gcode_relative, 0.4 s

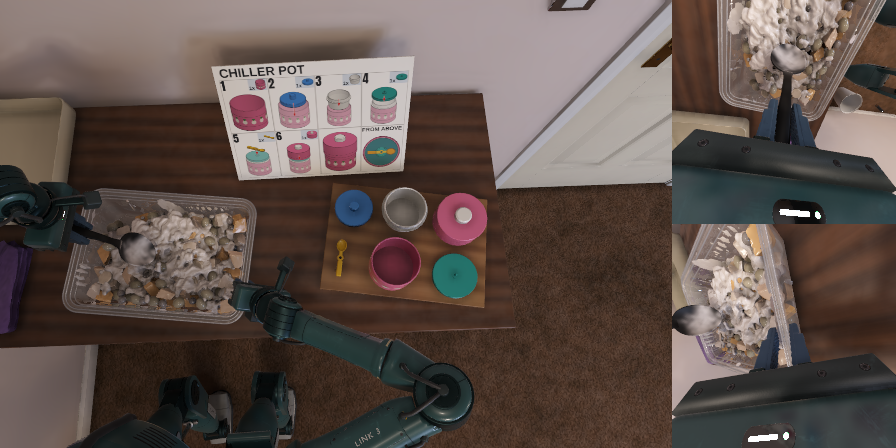R 396 -163 948, 41 49 -77, -11 -81 -58, 16. L 494 112 1098, -5 2 -100, -99 9 5, 19. Base. Camera 263 -361 1904, 26 -1 -97, -6 -100 0

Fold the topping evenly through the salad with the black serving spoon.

T1 G91 G1 X0.0 Y0.0 Z0.0 A0.0 B0.0 C0.0 S0.0
T2 G91 G1 X-1.2 Y-13.9 Z-56.4 A-6.9 B0.9 C0.1 S9.3
